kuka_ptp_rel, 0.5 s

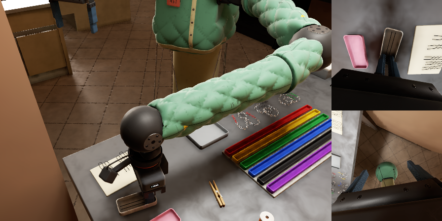R joints 109 46 -89 114 107 -98 69, 677 -159 276, 0 0 -100, 0 -100 0, 110. L joints 88 31 -92 71 89 -86 -7, 971 195 17, 0 0 -100, -74 -68 0, 10. Torso joints 586. Camera 1319 378 566, -74 -29 -61, -37 93 0

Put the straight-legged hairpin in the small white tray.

L: PTP_REL {A1 1.08, A2 0.21, A3 0.82, A4 0.31, A5 0.43, A6 -1.70, A7 0.05}
L: GRIP(14.9)
